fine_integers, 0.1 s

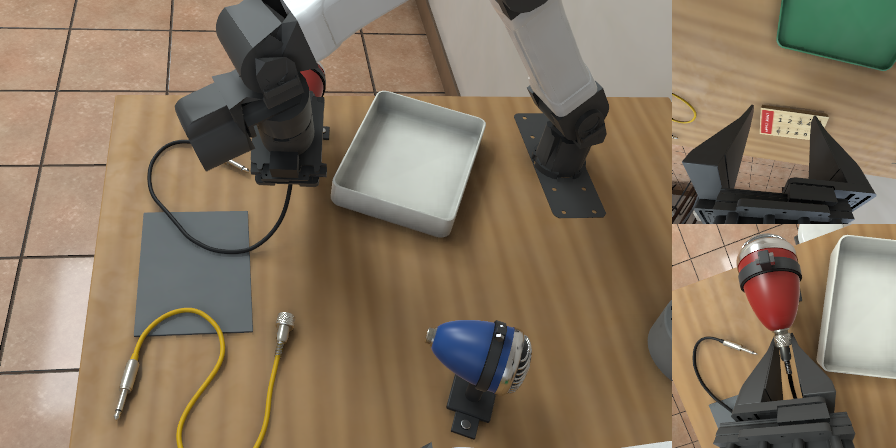R 412 -293 73, -15 -46 -87, -98 15 9, 18. L 398 293 112, -2 -2 -100, -1 100 -2, 75. Camera 493 394 663, -14 -66 -74, -99 11 9
41209,-29303,7330,17678,-20174,3585,1778,39757,29349,11241,229,-31241,381,7500

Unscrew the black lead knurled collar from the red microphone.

41207,-29302,7331,17661,-19983,3243,1420,39760,29348,11235,226,-31239,377,7500
